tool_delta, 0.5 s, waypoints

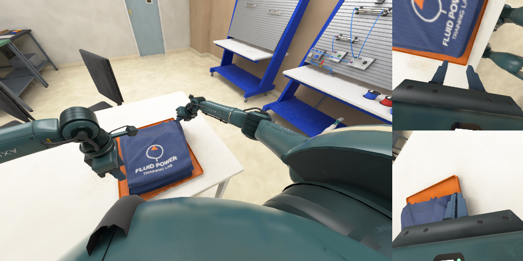R -105 526 601, -56 76 32, 81 44 39, 2. L -248 402 204, 0 100 1, 44 1 -90, 44. Base. Camera 581, 0 72 69, 100 0 0

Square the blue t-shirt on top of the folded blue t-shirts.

R508465508471503480498 L500500500 B500500500
